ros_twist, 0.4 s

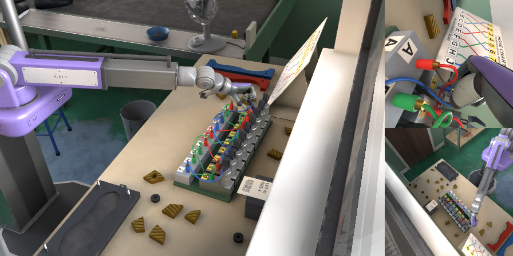R 855 349 72, 68 -17 -71, 28 96 4, 0, tips 14 37 122, 16 61 122, 7 33 71, -8 29 64, -17 31 57. Base. Camera 1186 -884 962, -34 72 -61, 92 40 -4

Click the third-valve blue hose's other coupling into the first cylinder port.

twist: {linear: {x: 0.001, y: 0.003, z: -0.007}, angular: {x: 0.00, y: 0.00, z: 0.00}}
gripper: {position: 0.000}
thumb: {thumb_x: 0.000, thumb_y: 0.007, thumb_z: -0.005}
index: {index_x: 0.001, index_y: -0.011, index_z: -0.003}
middle: {middle_x: 0.000, middle_y: -0.002, middle_z: -0.002}
ring: {ring_x: 0.000, ring_y: 0.000, ring_z: 0.000}
little: {little_x: 0.000, little_y: 0.000, little_z: 0.000}
cmd_vel: {linear: {x: 0.000, y: 0.000}, angular: {z: 0.000}}
